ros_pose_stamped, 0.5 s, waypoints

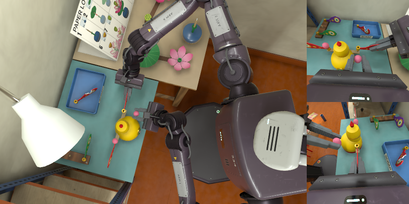R 446 -271 97, 29 63 -72, 91 -41 0, 2. L 415 -191 123, 67 -31 -67, -42 -91 0, 23. Base. Camera 365 -63 1320, -2 -14 -99, -99 17 0
right_pose: {position: {x: 0.4458, y: -0.2707, z: 0.0972}, orientation: {x: -0.778, y: -0.503, z: -0.315, w: 0.203}}
right_gripper: {position: 0.0020}
left_pose: {position: {x: 0.4148, y: -0.1911, z: 0.1226}, orientation: {x: 0.893, y: -0.197, z: 0.395, w: 0.089}}
left_gripper: {position: 0.0228}
base: {forward: 0.0000, left: 0.0000, turn_left: 0.000}

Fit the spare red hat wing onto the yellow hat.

right_pose: {position: {x: 0.4462, y: -0.2710, z: 0.0727}, orientation: {x: -0.779, y: -0.503, z: -0.315, w: 0.203}}
right_gripper: {position: 0.0000}
left_pose: {position: {x: 0.4149, y: -0.1911, z: 0.1226}, orientation: {x: 0.893, y: -0.197, z: 0.395, w: 0.088}}
left_gripper: {position: 0.0183}
base: {forward: 0.0001, left: 0.0002, turn_left: 0.000}
